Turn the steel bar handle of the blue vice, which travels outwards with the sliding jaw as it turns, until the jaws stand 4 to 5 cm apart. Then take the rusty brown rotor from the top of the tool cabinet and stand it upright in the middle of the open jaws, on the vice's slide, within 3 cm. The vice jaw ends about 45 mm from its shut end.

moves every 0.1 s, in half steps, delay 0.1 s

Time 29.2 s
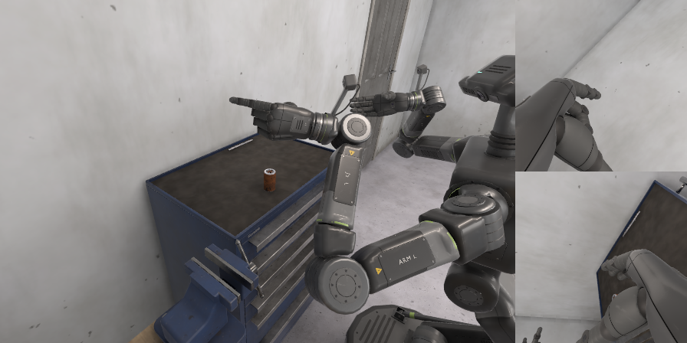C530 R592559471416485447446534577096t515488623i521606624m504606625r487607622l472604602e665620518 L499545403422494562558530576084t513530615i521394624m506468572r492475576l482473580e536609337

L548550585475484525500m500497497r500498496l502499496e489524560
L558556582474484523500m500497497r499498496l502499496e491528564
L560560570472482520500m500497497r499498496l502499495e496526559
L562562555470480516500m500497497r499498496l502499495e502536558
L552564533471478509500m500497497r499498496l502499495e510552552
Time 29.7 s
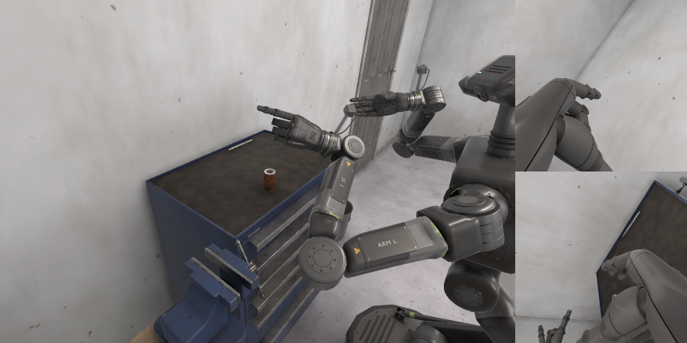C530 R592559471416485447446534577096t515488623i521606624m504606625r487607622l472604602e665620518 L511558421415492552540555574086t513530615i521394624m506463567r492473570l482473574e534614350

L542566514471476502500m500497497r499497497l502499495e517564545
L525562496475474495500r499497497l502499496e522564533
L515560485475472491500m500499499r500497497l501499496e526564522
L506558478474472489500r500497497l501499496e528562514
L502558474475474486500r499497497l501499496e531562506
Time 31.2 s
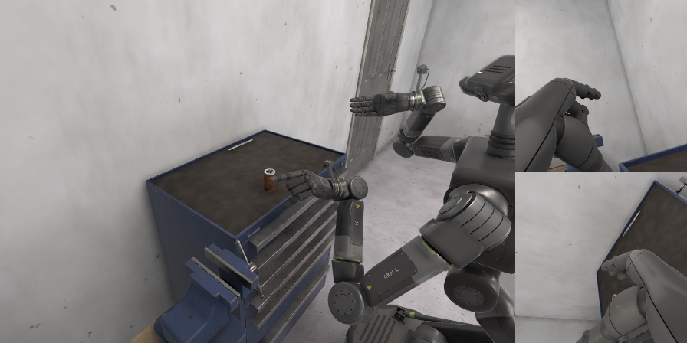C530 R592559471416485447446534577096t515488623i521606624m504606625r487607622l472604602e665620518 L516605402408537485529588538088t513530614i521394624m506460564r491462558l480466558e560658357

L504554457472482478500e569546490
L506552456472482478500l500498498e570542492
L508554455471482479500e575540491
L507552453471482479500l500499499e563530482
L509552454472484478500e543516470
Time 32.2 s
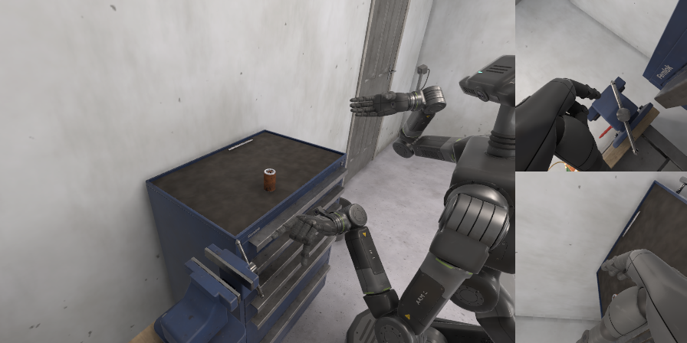C530 R592559471416485447446534577096t515488623i521606624m504606625r487607622l472604602e665620518 L521633377436548440556583506088t513530614i521394624m506460564r491462558l479462554e589673347

L518542454472488478500
L517540457475488479500e538502470
L513530466482492483500e540506485
L512522475486494487500e537506496
L507510487e521504498
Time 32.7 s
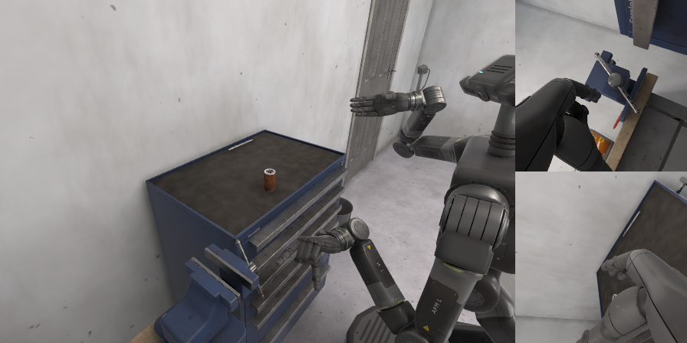C530 R592559470416485447446534577096t515488623i521606624m504606625r487607622l472604602e665620518 L525642366450544426569572496088t513530614i521394624m506460564r491462558l479462554e598673339

hold
hold
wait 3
L497500499
hold
hold
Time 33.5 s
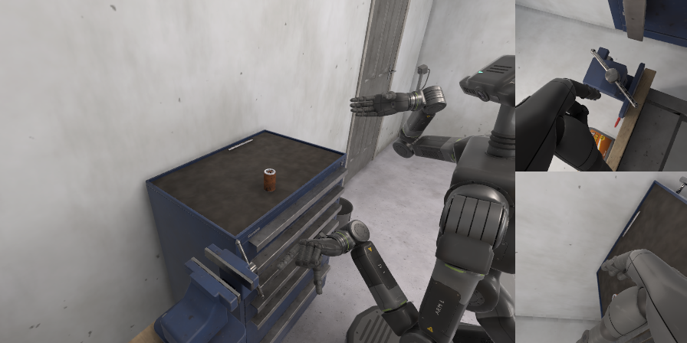C530 R592559470416485447446534577096t515488623i521606624m504606625r487607622l472604602e665620518 L525643365451543424570571495088t513530614i521394624m506460564r491462558l479462554e601674339

hold
L492498493
L483500482498498501500
L472502470
L468504462500500500500
L467504463502502499500
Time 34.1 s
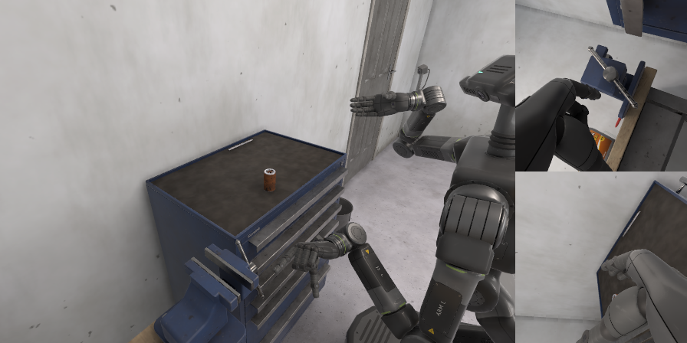C530 R592559471416485447446534577096t515488623i521606624m504606625r487607622l472604602e665620518 L521644361451542424570571495088t513530614i521394624m506460564r491462558l479462554e600672335

L470508466503500496500
L475512475503500496500
L481518485504502495500e498494483
L486524499505504497500
L485526506505504497500
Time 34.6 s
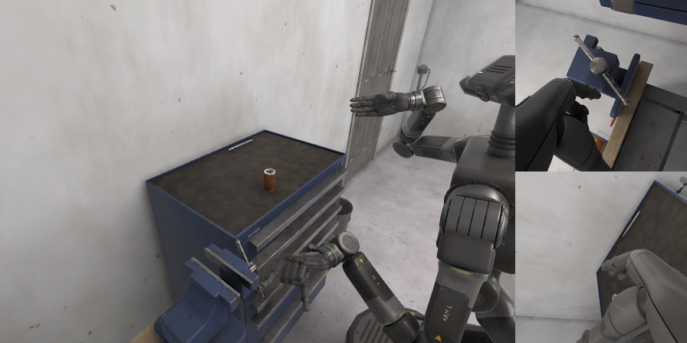C530 R592559470416485447446534577096t515488623i521606624m504606625r487607622l472604602e665620518 L515647355452545425572569496088t513530614i521394624m506460564r491462558l479462554e599671331

L484526513505506497500
L480522518505508497500
L467520527505512497500
L454516536504516495500
L446502543501518497500
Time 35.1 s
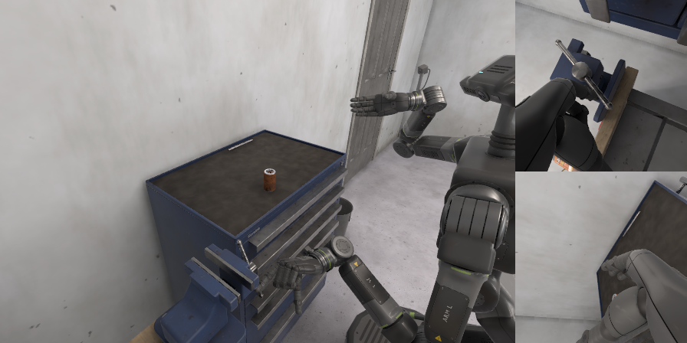C530 R592559470416485447446534577096t515488623i521606624m504606625r487607622l472604602e665620518 L510653358449550430573568495087t513530614i517396624m506460564r491462558l479462554e599671331

L443484542496518500500e452490508
L451462535491516505500e451486501
L464444526489512508500e454486500
L482432512488506511500e463488499
L497426499487500514500e470488496
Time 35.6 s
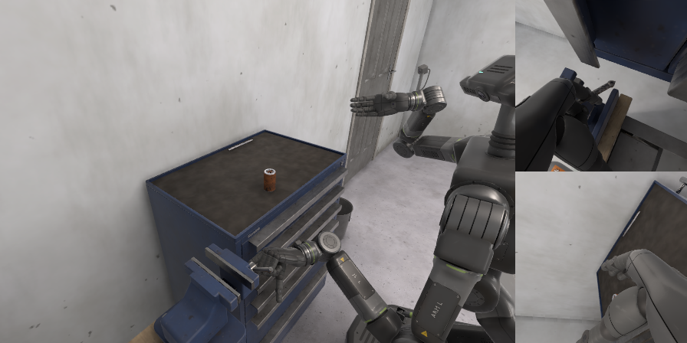C530 R592559470416485447446534577096t515488623i521606624m504606625r487607622l472604602e665620518 L498647367439545435570570483083t513530614i520404627m506460564r491462558l479462554e587669333

L517426486487494514500
L534432475489490513500
R506498499 L551450464494486510500
L560468459498482508500
L563494457503480505500
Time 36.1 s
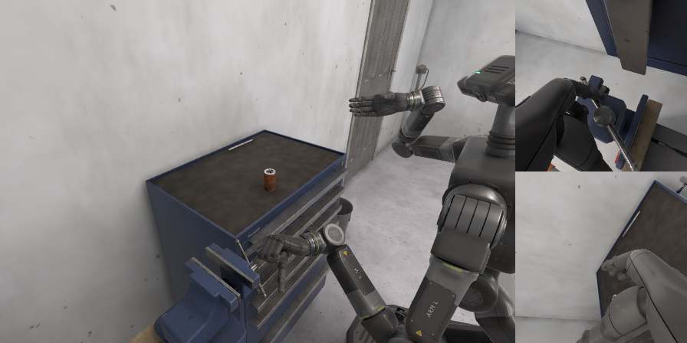C530 R591559471416485447446534577096t515488623i521606624m504606625r487607622l472604602e665620519 L503635362440535428566572480088t513530614i528395625m506460564r491462558l479462554e588668331

L560516459507480501500e541508492
L550540466512484496500
L536556478514488492500
L519568492515494490500
L500570504515498490500
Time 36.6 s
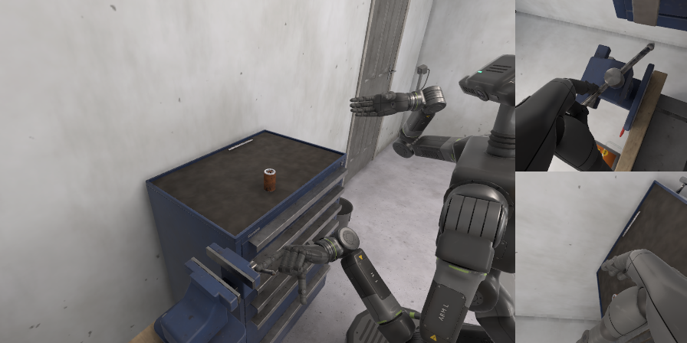C530 R592559471416485447445534577096t515488623i521606624m504606625r487607622l472604602e665620518 L515641355449541424569572492093t513530614i523384620m506460564r491462558l479462554e598670330

L482566517514504488500
L467558527511510487500e493504508
L453542535506516490500
L445524541502518492500
L441498543498518496500
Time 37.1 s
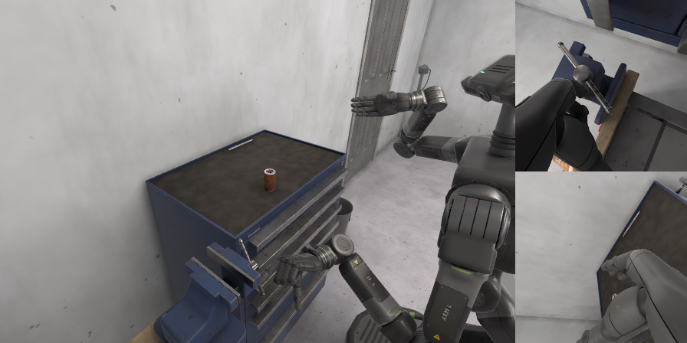C530 R593559470416485447445534577096t515488623i521606624m504606625r487607622l472604602e665620518 L509653361447550431572569494089t513530614i514393623m506460564r491462558l479462554e596671333

L446474543494518501500
L459452533489514506500
L473438521487510509500e456484499
L493428504485502510500
L510426490486498512500
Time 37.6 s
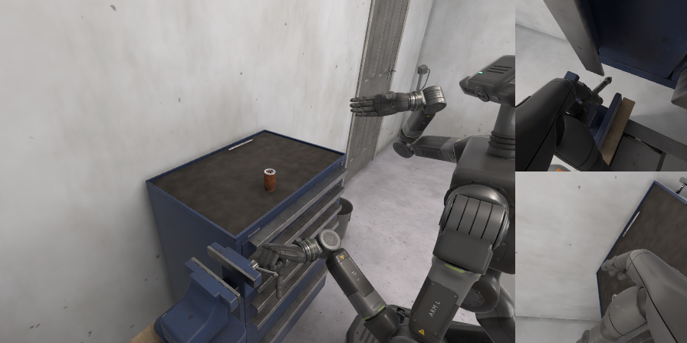C530 R592559471416485448446534577096t515488623i521606624m504606625r487607622l472604602e665620518 L499646368439544435569570483083t513530614i520405627m506460564r491462558l479462554e588669334

L529434478491492512500
L544444467492486511500
L556466461498482508500
L563486457501480506500e529504487
L561512458505482502500
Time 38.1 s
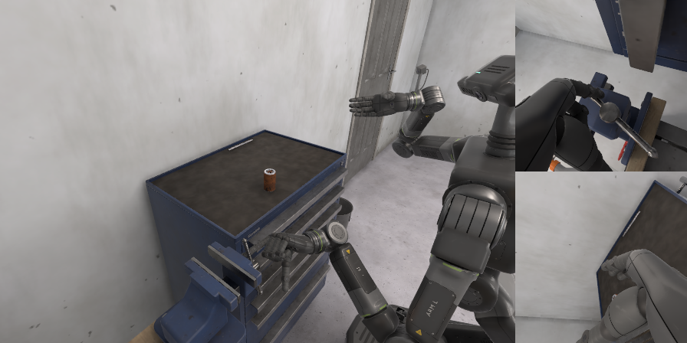C530 R591559471416485447446534577096t515488623i521606624m504606625r487607622l472604602e665620518 L506634362442535426566573482089t513530614i528393624m506460564r491462558l479462554e589668332

L555532463510484497500
L540554474512486493500
L525566487515490490500
L504572503517498489500
L489572513514504488500e515506508
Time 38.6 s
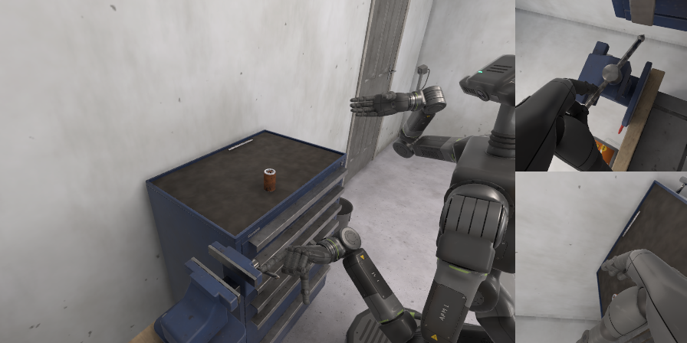C530 R592559471416485447445534577096t515488623i521606624m504606625r487607622l472604602e665620518 L516643357450542425570571494093t513530614i521384620m506460564r491462558l479462554e598671331

L471562522511508487500e498504508
L456550533508512489500e485502510
L447530540504516491500e474500514
L441512543499518494500e464496513
L443488542495518498500e456492510
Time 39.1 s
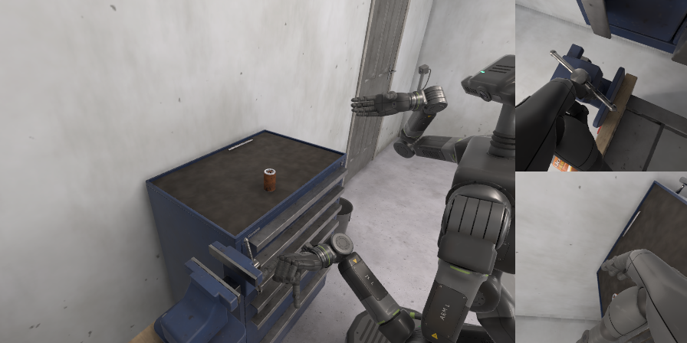C530 R593559470416485447446534577096t515488623i521606624m504606625r487607622l472604602e665620518 L508652363446550432572569493087t513530614i514396624m506460564r491462558l479462554e595671334

L450464538490516503500
L467444527488512507500
L485434510487506509500
L504430495488500511500
L520432482491494512500
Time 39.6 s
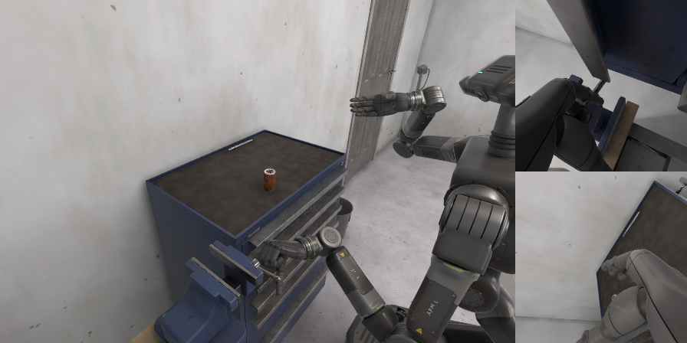C530 R592559471416485448446534577096t515488623i521606624m504606625r487607622l472604602e665620518 L500644369438542434568571481082t513530614i521406628m506460564r491462558l479462554e587669335

L538442470492488511500e498494488
L553458463496484509500e510498485
L560480459498482505500
L563502457504480503500
L557530462508482498500
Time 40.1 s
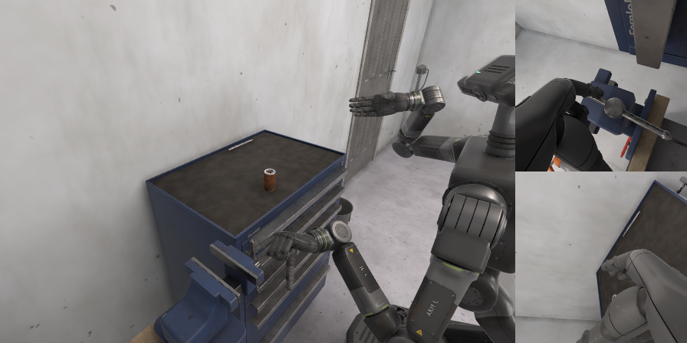C530 R592559471416485447446534577096t515488623i521606624m504606625r487607622l472604602e665620518 L509633362443534426566573483090t513530614i527391623m506460564r491462558l479462554e590669332

L546550471512484493500
L528564485515490490500e541510501
L515570494515494490500e533508503
L503560501512498489500
L499544503509500491500
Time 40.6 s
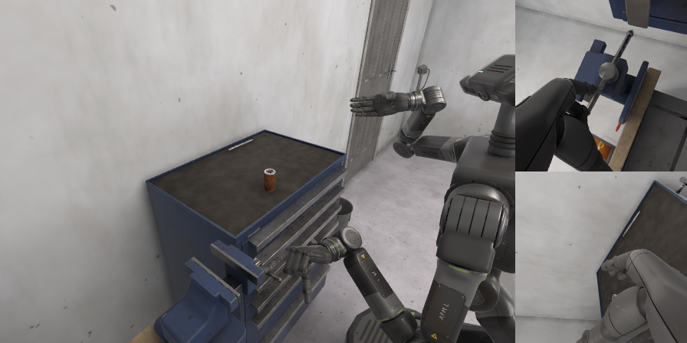C530 R592559471416485447445534577096t515488623i521606624m504606625r487607622l472604602e665621518 L517645358450543425570571495093t513530614i520385620m506460564r491462558l479462554e599671332

L500522504503500494500
L509508509
L522498520499500498500
L533494532498500501500
L541496546
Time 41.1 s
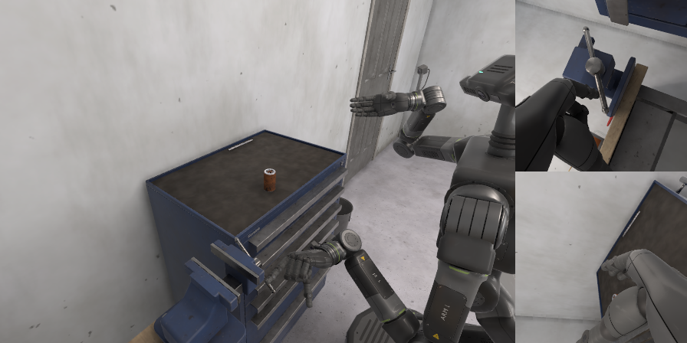C530 R592559470416485447446534577096t515488623i521606624m504606625r487607622l472604602e665620518 L519648359452547426572569497089t513530614i520393624m506460564r491462558l479462554e600672333

L542498548e507514539
L530498534e503508526
hold
hold
hold
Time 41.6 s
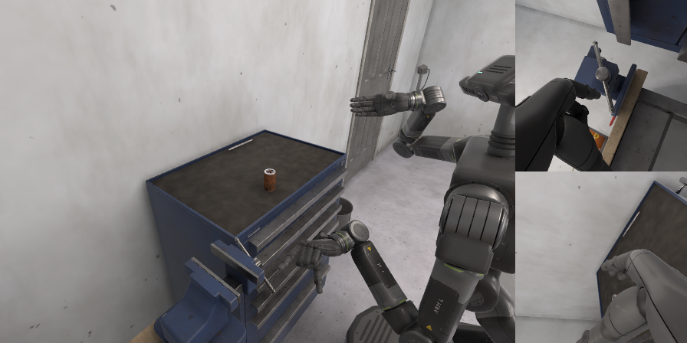C530 R592559471416485447446534577096t515488623i521606624m504606625r487607622l472604602e665620518 L527647368451546426571570496088t513530614i521394624m506460564r491462558l479462554e602674340

hold
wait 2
Lt500499500m500501504
Lt501494504i501500500m500500524r500500502
Lt502487507i502500500m500474553r500500504l500500501
Lt502484508i503500500m500441556r499498506l500500503
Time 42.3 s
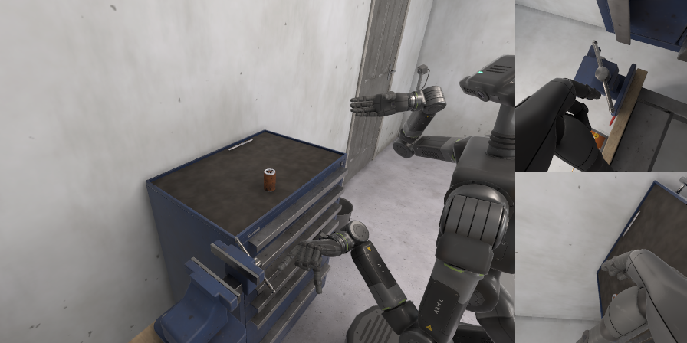C530 R592559471416485447446534577096t515488623i521606624m504606625r487607622l472604602e665620518 L527647368451546426572570496081t514523618i522394624m505460589r491462560l479462555e602674340

Li502500500m501442537
Lm501460510r500499503
Lt500497501m501480500r500500502l501499501
Lr500500502l501499501
L499496503t500497501i500506501m500504500r500499501l500499502
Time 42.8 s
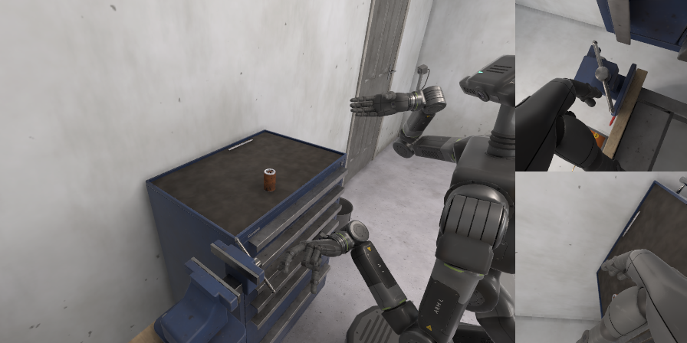C530 R592559471416485447446534577096t515488623i521606624m504606625r487607622l472604602e665620518 L527647368451546426572570496096t515513623i524394624m506398626r490461565l479462558e602674340

L491486514500504496500t500492501i500512501m500511499
L484472529497510490500t500487502i500515501m500511500
L473454546497516486500t500486501i500511500m500505500
L466438559498522483500t500490500i500505500m500505500
L464424567496526480500t500497500i500502500m500505500
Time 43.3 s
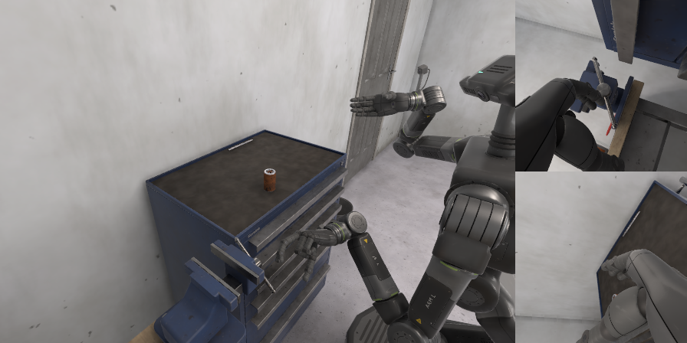C530 R592559471416485447446534577096t515488623i521606624m504606625r487607622l472604602e665620518 L522641375449548429576564490075t515499625i524410625m506407625r490460566l478461559e597674346

L464420567495526478500m500501500e419480589
L466422568495528478500t500494500i500505500m500503500r500500499l500500499e418470592
L467424570497530477500t500499500i500501500m500501500r500500501l501500500e421460595
L466430575497530477500t500495500i500503500m500504500r499500500e430452597
L466436580497528477500t500501500i500498500m500501500r500500501l500500501e436442596
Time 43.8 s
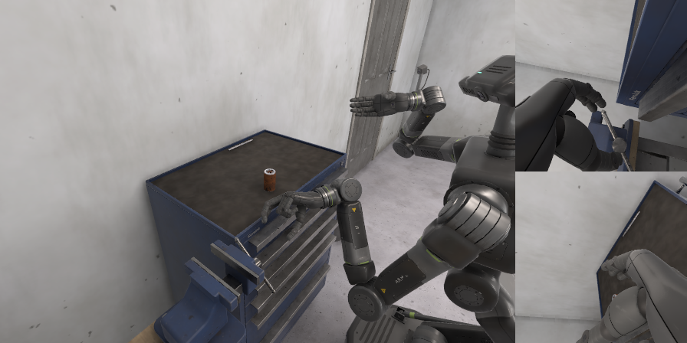C530 R592559471416485447446534577096t515488623i521606624m504606625r487607622l472604602e665620518 L513623393444556439582548468066t515494625i524414625m506412625r490460566l479461559e578669368

L464442585497530477500
L466444589497530477500m500499500
L471448593497530477500
L476452595495528478500
L484458597495530478500
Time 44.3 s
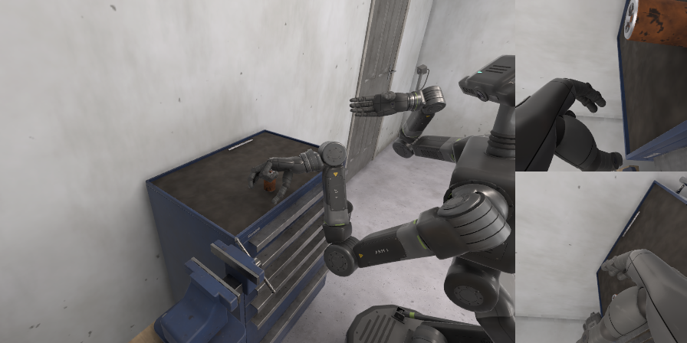C530 R592559471416485447446534577096t515488623i521606624m504606625r487607622l472604602e665620518 L505609416443566451579529447067t515494625i524412625m506412625r490460566l478461560e564653392

L494464599497530477500
L511472601497530477500
L527480597497528477500e492442545
L541490585497528477500e490454528
L548498567498524479500e488464516
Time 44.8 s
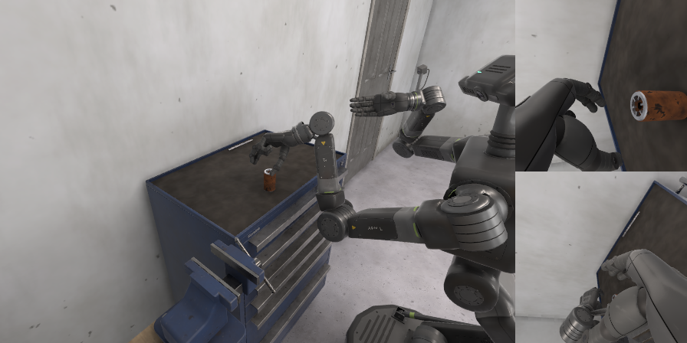C530 R592559471416485447446534577096t515488623i521606624m504606625r487607622l472604602e665620518 L507602442446575462568511427067t515494625i524412625m506412625r490460566l478461560e562636409

L546504548498520483500e500482513
L537504530499514489500e515494519
L521504514501508493500e519500519
hold
hold
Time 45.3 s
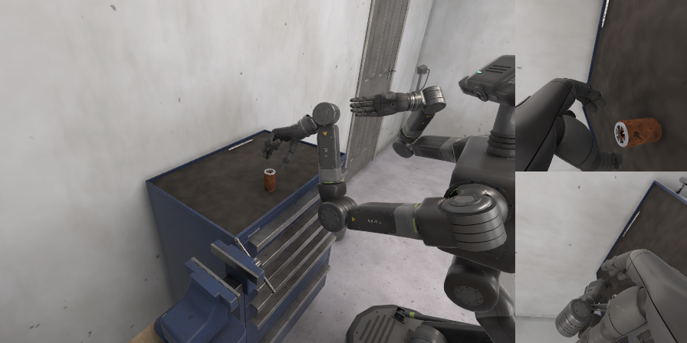C530 R592559471416485447446534577096t515488623i521606624m504606625r487607622l472604602e665620518 L515604452451580467558502419067t515494625i524412625m506412625r490460566l478461560e563631413

hold
hold
hold
L500496496
hold
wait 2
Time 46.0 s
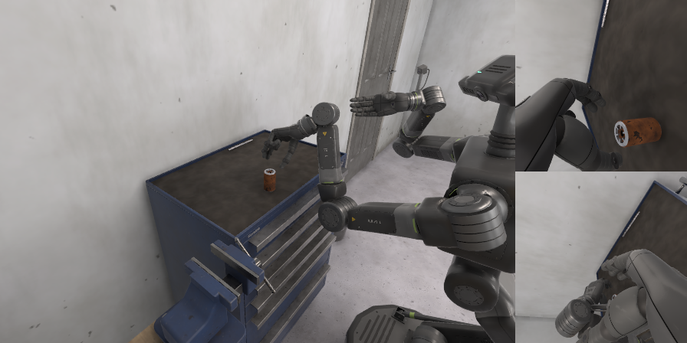C530 R592559471416485447446534577096t515488623i521606624m504606625r487607622l472604602e665620518 L515604451451580467558502419067t515494625i524412625m506412625r490460566l478461560e563631413

L495514491t500499500i500502500m500503500e494512485
L490530485t500497500i500505500m500505500e487524468
L486542483m500505500e490534465
L487540484t500497500i500505500m500504500
L490536490t500497500
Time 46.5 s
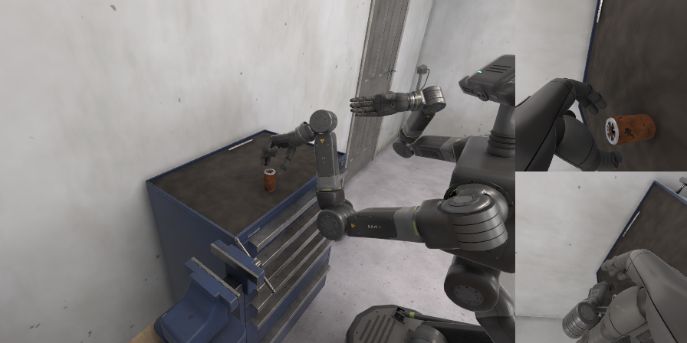C530 R592559471416485447446534577096t515488623i521606624m504606625r487607622l472604602e665620518 L513611449451580467558502419060t515492625i524417625m506417625r490460566l478461560e561637408

L492528493t500497500
L497518495t500501500
L500506496t500495500i500504500m500504500r500500499l501500499
Lt500499500i500501500m500501500l501500500
Lt500496500i500502500m500502500
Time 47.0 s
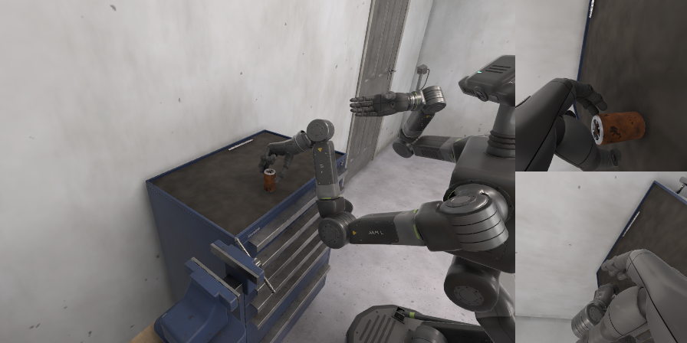C530 R592559471416485447446534577096t515488623i521606624m504606625r487607622l472604602e665620518 L512615448451580467558503419053t515488625i524420625m506420625r490460566l479461559e562640405

Lt500500499i500498500m500498500
Lt500496500i500505500m500505500
Lt500496500
Lt500495500
Lt499495500i500505500m500505500
Lt499496500i500505500m500505500
Lt500496500i500505500m500505500
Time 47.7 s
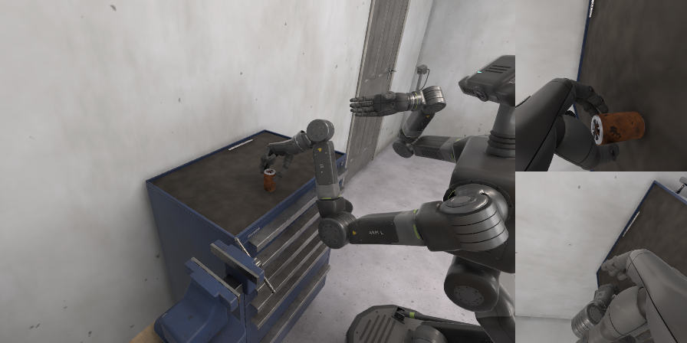C530 R592559471416485447446534577096t515488623i521606624m504606625r487607622l472604602e665620518 L512615448451580467558502419042t515482624i524426626m506425625r490460566l479461560e562640405

Lt500496500i500506500m500505500
Lt500499500i500501500m500502500
Lt501486497i499507498m500506498r500500499l500500499
Lt503472492i498514496m500512495r500500497l500500497
Lt504462485i498520493m499518492
Lt504463486i498519494r500500497
L500486496t504463486i498521494m499518493r500500497l501499497
